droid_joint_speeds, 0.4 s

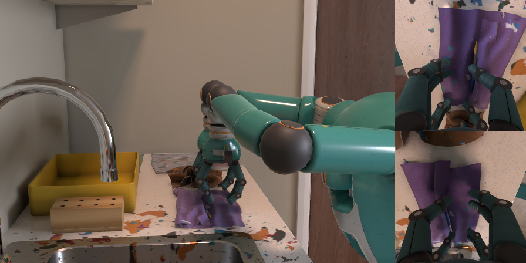R joints 112 50 -62 106 99 -100 -99, 458 -61 42, 0 1 -100, -100 -1 0, 31, tips 0 -24 146, 12 23 147, -12 23 147. L joints 114 49 -64 105 -82 99 82, 461 49 41, 1 0 -100, 100 -1 1, 31, tips 0 24 145, 12 -24 146, -12 -23 146. Torso joints 391. Base. Camera 637 1159 412, -11 -98 -18, -99 11 -1

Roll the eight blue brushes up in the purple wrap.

[-0.06, 0.01, -0.02, 0.13, -0.08, 0.05, 0.09, 0.70, 0.000, 0.000, 0.000, 0.000, 0.000, 0.000, 0.000, 0.000, 0.000, -0.06, 0.02, -0.02, 0.14, -0.07, -0.06, 0.10, 0.72, 0.000, 0.000, 0.000, 0.000, 0.000, 0.000, 0.000, 0.000, 0.000, 0.000, 0.000, 0.000, 0.000]
